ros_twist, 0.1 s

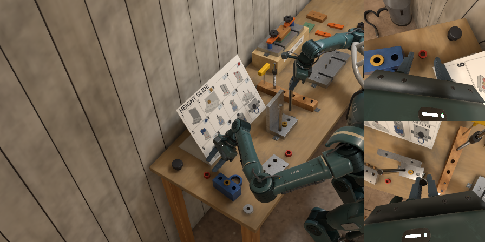R 447 -84 193, 29 16 -94, 49 -87 0, 15. L 554 372 65, 34 59 -73, 86 -51 0, 52. Base. Camera -235 1193 1531, 52 -46 -72, -77 -62 -15

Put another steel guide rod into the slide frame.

right_twist: {linear: {x: -0.024, y: 0.044, z: -0.011}, angular: {x: 0.00, y: 0.00, z: 0.00}}
right_gripper: {position: 0.000}
left_twist: {linear: {x: 0.000, y: 0.000, z: 0.000}, angular: {x: 0.00, y: 0.00, z: 0.00}}
left_gripper: {position: 0.052}
cmd_vel: {linear: {x: 0.000, y: 0.000}, angular: {z: 0.00}}
